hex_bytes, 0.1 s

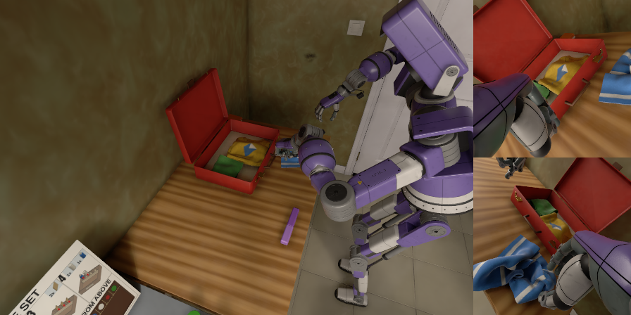R 410 806 1146, 1 100 0, -100 1 -6, 37, tips 15 21 124, 21 72 125, 4 73 125, -12 73 121. L 182 826 889, 0 100 0, 68 0 -73, 0, tips 21 -44 80, 18 -47 124, 6 -44 74, -10 -40 67. Base. Camera 1009, -2 67 74, 100 3 0

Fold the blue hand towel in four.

8008008008008008009E0800800800800800800800800800800800800800800800800800800FFF7F37FA88780078082680080084E80080080E800800800
